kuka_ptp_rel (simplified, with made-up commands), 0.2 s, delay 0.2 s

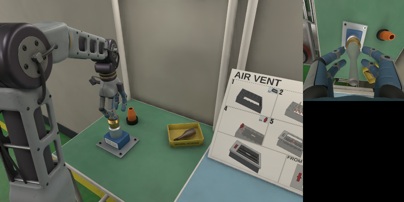R joints -23 4 112 0 64 13, 713 164 180, 0 -1 -100, 98 18 0, 40, tips 19 -28 146, 18 28 146, -18 28 146, -18 -28 146. Torso joints 216. Camera 241 -374 684, 66 50 -55, 57 -82 -6

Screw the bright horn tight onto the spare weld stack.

PTP_REL {A1 -0.67, A2 0.87, A3 -1.09, A4 -0.35, A5 0.29, A6 -24.95}
GRIP(40.4)
